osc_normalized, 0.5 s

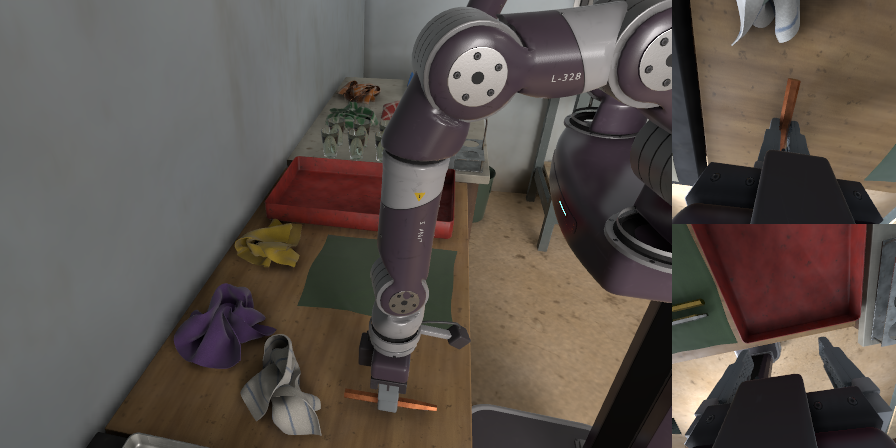R 330 -310 952, 0 0 -100, 0 -100 0, 94. L 368 277 809, 1 0 -100, 6 -100 0, 14. Base. Camera 319 734 1419, 22 -81 -55, -97 -26 -2

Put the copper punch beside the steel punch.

[0.000, 0.000, 0.000, 0.000, 0.000, 0.000, -1.00, 0.017, -0.237, 0.172, 0.002, -0.005, -0.297, 1.00, 0.000, 0.000, 0.000]
